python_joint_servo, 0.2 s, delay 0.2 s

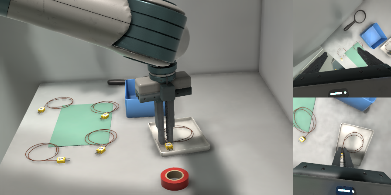R joints 48 67 -73 101 69 -72 -13, 503 -467 18, 0 -1 -100, 75 -66 0, 10. L joints 80 4 -79 75 78 -98 69, 649 -63 233, 0 0 -100, 0 -100 0, 128. Torso joints 806. Camera -367 -1029 605, 74 52 -41, 55 -83 -5
right.servo_j([0.835, 1.165, -1.271, 1.766, 1.205, -1.256, -0.236])
right.gripper.move(0.010)
left.servo_j([1.405, 0.076, -1.372, 1.310, 1.360, -1.704, 1.204])
left.gripper.move(0.128)
torso.move(0.806)

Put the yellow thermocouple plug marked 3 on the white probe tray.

right.servo_j([0.861, 1.187, -1.255, 1.803, 1.228, -1.295, -0.230])
